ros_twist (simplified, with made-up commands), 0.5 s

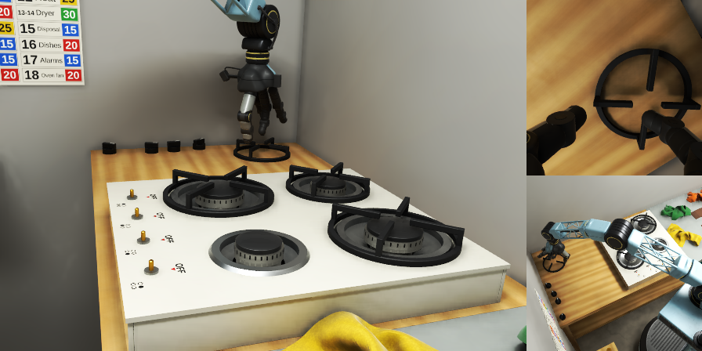R 922 306 78, 3 2 -100, 88 47 4, 64, tips 0 -45 176, 30 124 157, 0 43 178, -30 122 159. Camera 110 -737 365, 60 74 -30, 78 -62 4

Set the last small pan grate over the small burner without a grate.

twist: {linear: {x: 0.000, y: 0.000, z: -0.068}, angular: {x: 0.01, y: -0.01, z: 0.00}}
gripper: {position: 0.062}
thumb: {thumb_x: 0.000, thumb_y: 0.005, thumb_z: 0.000}
index: {index_x: 0.000, index_y: 0.000, index_z: 0.000}
middle: {middle_x: 0.000, middle_y: -0.005, middle_z: 0.000}
ring: {ring_x: 0.000, ring_y: -0.004, ring_z: 0.004}
